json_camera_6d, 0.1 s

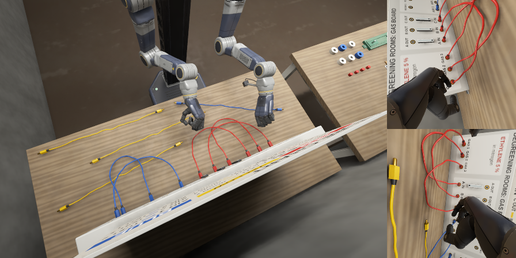R -22 -4 804, -46 80 38, 85 52 -8, 12, tips 17 28 106, 17 66 108, 6 43 74, -10 41 66, -21 39 60. L 347 -33 845, 58 62 53, 55 -78 31, 12, tips 18 -28 107, 17 -66 108, 6 -44 74, -10 -40 66, -21 -39 59. Base. Camera 868, 9 -30 -95
{"right": {"position": [-0.022, -0.004, 0.804], "rotation": [0.266, -0.285, 0.921, 0.848, 0.523, -0.083], "gripper": 0.012, "thumb": [0.017, 0.028, 0.106], "index": [0.017, 0.066, 0.108], "middle": [0.006, 0.043, 0.074], "ring": [-0.010, 0.041, 0.066], "little": [-0.021, 0.039, 0.060]}, "left": {"position": [0.347, -0.033, 0.845], "rotation": [-0.602, -0.112, 0.790, 0.546, -0.780, 0.305], "gripper": 0.012, "thumb": [0.018, -0.028, 0.107], "index": [0.017, -0.066, 0.108], "middle": [0.006, -0.044, 0.074], "ring": [-0.010, -0.040, 0.066], "little": [-0.021, -0.039, 0.059]}, "base": [0.000, 0.000, 0.000]}

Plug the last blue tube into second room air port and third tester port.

{"right": {"position": [-0.029, -0.032, 0.814], "rotation": [0.352, -0.224, 0.909, 0.750, 0.648, -0.131], "gripper": 0.012, "thumb": [0.017, 0.027, 0.107], "index": [0.017, 0.066, 0.108], "middle": [0.006, 0.043, 0.074], "ring": [-0.010, 0.041, 0.065], "little": [-0.021, 0.039, 0.060]}, "left": {"position": [0.370, -0.050, 0.854], "rotation": [-0.631, -0.068, 0.773, 0.472, -0.824, 0.312], "gripper": 0.012, "thumb": [0.017, -0.028, 0.107], "index": [0.017, -0.066, 0.108], "middle": [0.006, -0.044, 0.074], "ring": [-0.010, -0.040, 0.065], "little": [-0.021, -0.040, 0.059]}, "base": [0.000, 0.000, 0.000]}
